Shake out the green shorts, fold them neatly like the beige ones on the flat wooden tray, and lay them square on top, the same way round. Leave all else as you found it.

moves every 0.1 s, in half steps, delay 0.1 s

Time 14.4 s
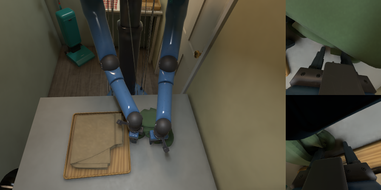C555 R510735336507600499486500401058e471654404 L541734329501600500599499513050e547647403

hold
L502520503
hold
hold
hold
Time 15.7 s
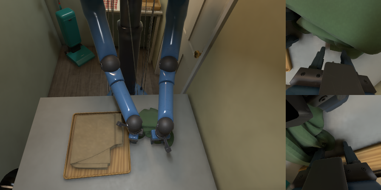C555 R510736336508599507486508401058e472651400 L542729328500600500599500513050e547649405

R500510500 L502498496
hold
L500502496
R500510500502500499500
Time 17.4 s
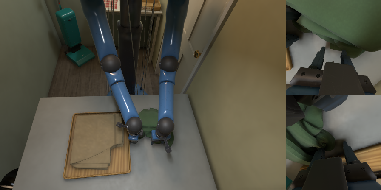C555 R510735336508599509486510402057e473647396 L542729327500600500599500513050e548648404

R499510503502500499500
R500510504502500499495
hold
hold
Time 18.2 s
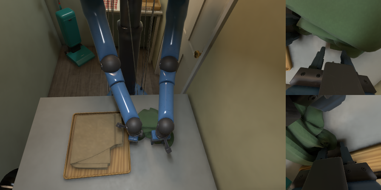C555 R511735335508599509486510402040e473647396 L542729327500600500599500513050e548648404

hold
R499508506500500500494
hold
hold
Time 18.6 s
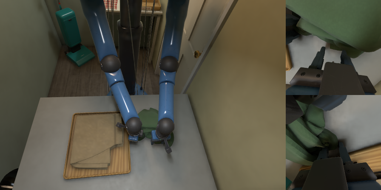C555 R511736335509599509486510402034e473648397 L542729327500600500599500513050e548648404

R499508503
R499508503501500502494
hold
hold
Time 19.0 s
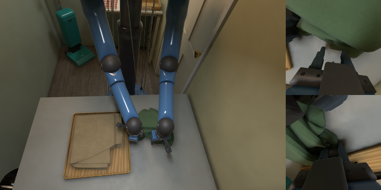C555 R511736336508599510486511402029e473647396 L542729327500600500599500513050e548648404

hold
R498508501500500500493
hold
hold
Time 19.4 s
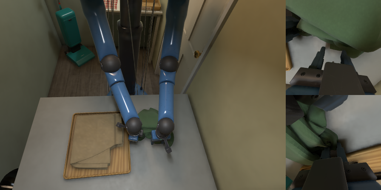C555 R511735336509599510486511402023e473647396 L542729327500600500599500513050e548648404

hold
R497506499498500501494
hold
hold
hold
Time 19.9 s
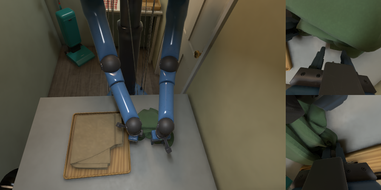C555 R511735336509599510486511402018e473648396 L542729327500600500599500513050e548648404

R498508501498500501493
hold
hold
hold
R498508501501500502495
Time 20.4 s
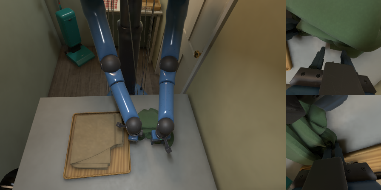C555 R511735336509599509486511402013e473648397 L542729327500600500599500513050e548648404

hold
hold
R498508501498500501500
R498508501498500501495
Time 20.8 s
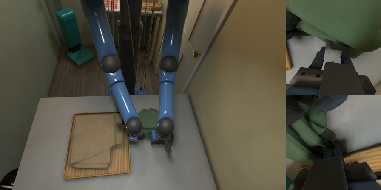C555 R511735336509599510486511402010e473647396 L542729327500600500599500513050e548648404

hold
R498508501
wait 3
R498498501496500500500
R497488502492500503500
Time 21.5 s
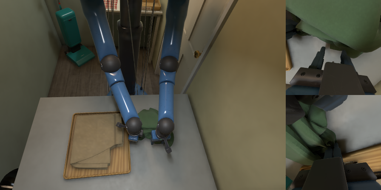C555 R511735336509599509486510402007e472649398 L542729327500600500599500513050e548648404

R493476504489500502500
R488466508489500502500
R486464511489498502500
R486462511492498503490
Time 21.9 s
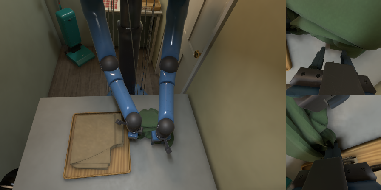C555 R509730337507600503486504401006e469655405 L542729327500600500599500513050e548648404

R484464513496496505500
R480466513499494506500
R477470512500494504500
R475472514500494504500
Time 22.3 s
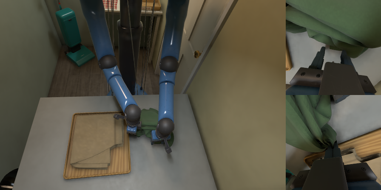C555 R505722340504600499489499401006e466660412 L542729327500600500599500513050e548648404

R474472515502494506500
R475472514500494504500
R479476511502496503500
R483482511502496503500
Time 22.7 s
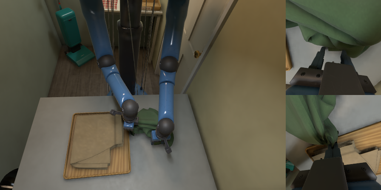C555 R500716342501600499493500400005e464662414 L542729327500600500599500513050e548648404

R492490505
hold
hold
R498500501
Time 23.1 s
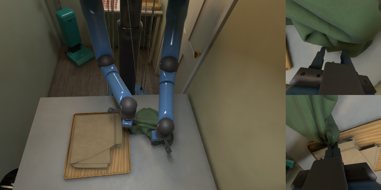C555 R498714343500600500495500400005e463662415 L542729327500600500599500513050e548648404

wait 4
R500498500 L500498500
Re500508500 Le499510503
Re502518499 L500498500e502524506
R500498500e501526497 Le501536509
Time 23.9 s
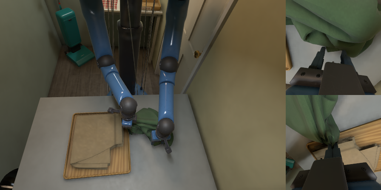C555 R498714344500600500495500400005e463664415 L542729327500600500599500513050e548651404

Re502530496 Le501540509
Re502532496 Le500540507
Re502530496 Le500538504
Re502526496 Le499532503
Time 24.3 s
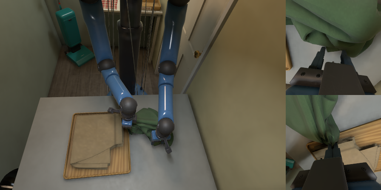C555 R498714343500600500495500400005e464669414 L542729327500600500599500513050e548657406

Re502520496 L500500500e501524502
R500500500 Le500514500
hold
hold
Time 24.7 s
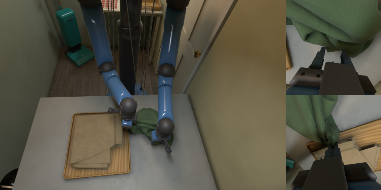C555 R498714343500600500495500400005e464674413 L542729327500600500599500513050e548663406

hold
hold
L496500498501496497500
L493502493501490497500
L491502489501484494500
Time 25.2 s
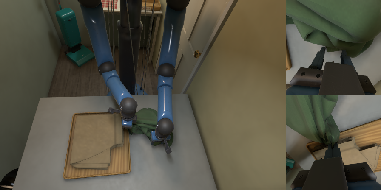C555 R498714343500600500495500400005e464674413 L542729326501600500599499515050e547663406

L491504489503482493497
L491504489501480494500
L492504491501480494500
L494502494503480493500
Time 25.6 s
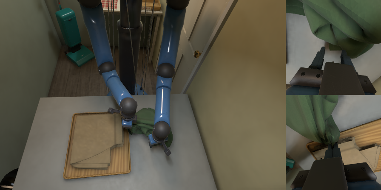C555 R498714343500600500495500400005e464674413 L540730324505600502596495529047e545658402

L493504497503480493500
L494510502501484494500
L496514505500490496500
L497518509
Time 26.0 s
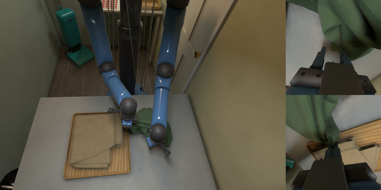C555 R498714343500600500495500400005e464674413 L539732324509599505591490541047e543654398

L496520512
L497518509
L497514507
hold
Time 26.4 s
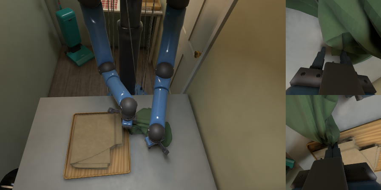C555 R498714343500600500495500400005e464674413 L538735325510599504590489542047e543655399

hold
hold
L499506503501500502494
hold
hold
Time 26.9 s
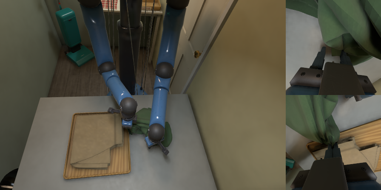C555 R498714343500600500495500400005e464674413 L538736325509599504590490542046e543655399

hold
L502504503
hold
L502504503502500499495
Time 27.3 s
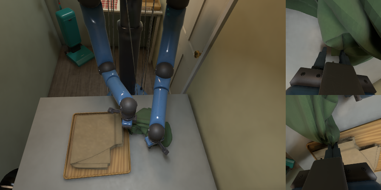C555 R498714343500600500495500400005e464674413 L537736325509600504590490542041e543655399

hold
hold
L502504503500500500500
L502504503500500500494
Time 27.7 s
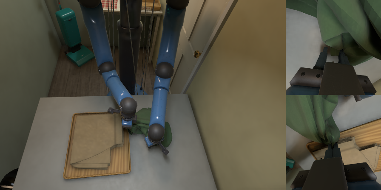C555 R498714343500600500495500400005e464674413 L537736325509599504590490542036e543655399

hold
hold
hold
L501504502500500500495
hold
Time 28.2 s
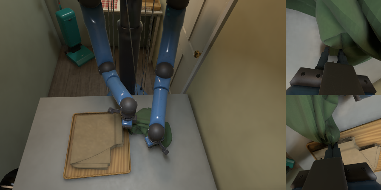C555 R498714343500600500495500400005e464674413 L538736326509599504590490542026e543656399

hold
hold
L498504501500500500494
hold
hold
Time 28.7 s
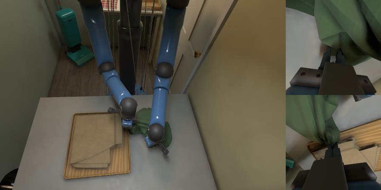C555 R498714343500600500495500400005e464674413 L538736326510599504590489542020e543655399

hold
L500504500501500502495
hold
hold
hold
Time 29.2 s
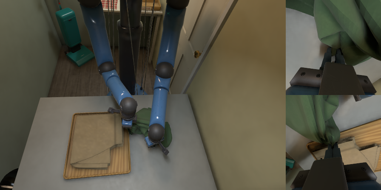C555 R498714343500600500495500400005e464674413 L538736326510599505590489542016e543655399

L500504500498500501494
hold
L498504501
hold
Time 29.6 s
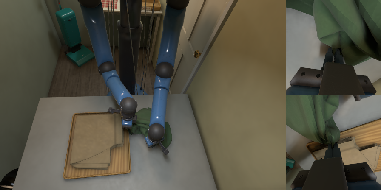C555 R498714343500600500495500400005e464674413 L538736326510599504590489542011e543655399

L498504501500500500497
hold
hold
hold
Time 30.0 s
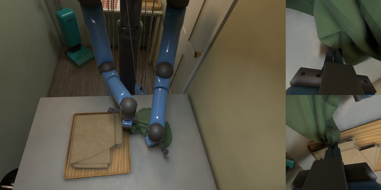C555 R498714343500600500495500400005e464674413 L538736326510599504590489542008e543655399

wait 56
L500502500
L500494500499498506500
L499482498497498509500
L501468497495498510500
L501458497495496510495
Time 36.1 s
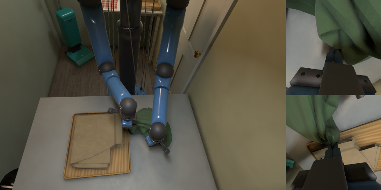C555 R498714343500600501495501400005e464674413 L537733325506600503590494543006e544658401

L501458502495490508500
L504460502497484507500
L509462503499476503500
L515464505500472500500
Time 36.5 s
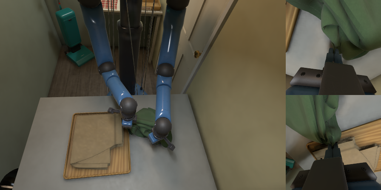C555 R498714343500600500495500400005e464674413 L539723325500600500584500554003e546662405

L517464508500472500500
L518464510500472500500
L517470508500476500500
L514476507502482499500
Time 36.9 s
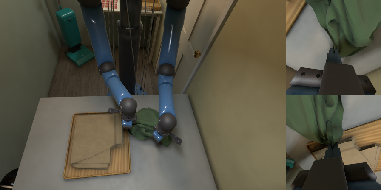C555 R498714343500600500495500400005e464674413 L542716327500600499573501569003e548663407

L508486505
L503496501500498500500
hold
hold
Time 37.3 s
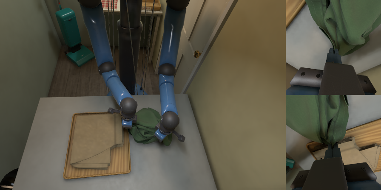C555 R498714343500600500495500400005e464674413 L544714328500600500569500573003e548664407

hold
hold
L499498503
L498498504
hold
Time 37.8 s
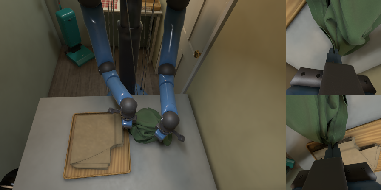C555 R498714343500600500495500400005e464674413 L544714328500600500569500573003e548664407

hold
L500498500
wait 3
R498492501 L500492500
R498482501e498484501 L500482500e500482500
R500468500e499466503 L501468502e500464500
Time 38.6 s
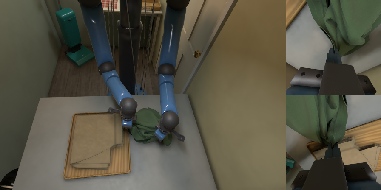C555 R498714343500600500495500400005e464674413 L543713328500600500569500573003e548664407

R501456502e500456500 L499456503e500456500
R499446503e500458500 L499448503e499456498
R498448501e500458500 L498448501e501458497
R500456500e500460500 L500456500e501458497
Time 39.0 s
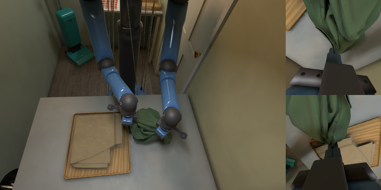C555 R498704343500600500495500400005e464665413 L543704328500600500569500573003e548655407

R500460500e500460500 L500460500e500460500
R500458500e500460500 L500458500e500458500
R500458500e500460500 L500458500e500458500
R500458500e500460500 L501458502e500460500
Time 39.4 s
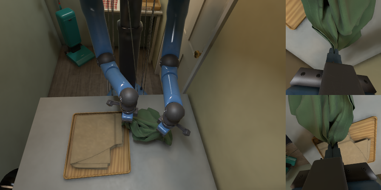C555 R498694343500600500495500400005e464654413 L543693328500600500569500573003e548644407

R501460502e498460501 L501460502e500460500
R501458502e498460501 L500460500e500458500
R498462501e499460503 L498462501e500458500
R498470501e498460504 L498468501e500460500
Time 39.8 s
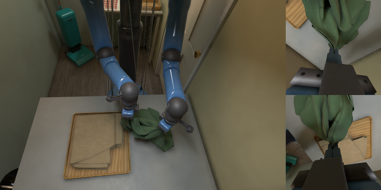C555 R498685343500600500495500400005e464645413 L544684328500600500569500573003e548635407

R500482500e498474504 L501482502e500472500
L501494502
hold
R500498500
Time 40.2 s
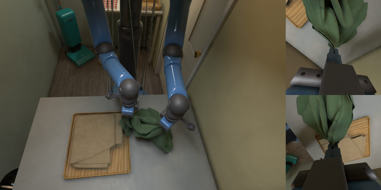C555 R498682343500600501495500400005e464641413 L544681328500600500569500573003e548631408

hold
hold
hold
hold
hold
